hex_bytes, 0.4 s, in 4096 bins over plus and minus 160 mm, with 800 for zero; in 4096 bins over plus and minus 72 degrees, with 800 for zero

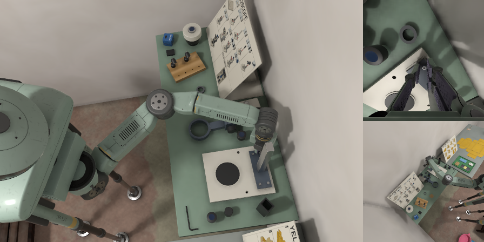R 194 1245 429, 3 100 -9, 86 -7 -50, 16. Base. Camera 1295, -9 90 42, 100 10 0

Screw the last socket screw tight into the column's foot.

7F580980480A7FA3C2DDD800800800
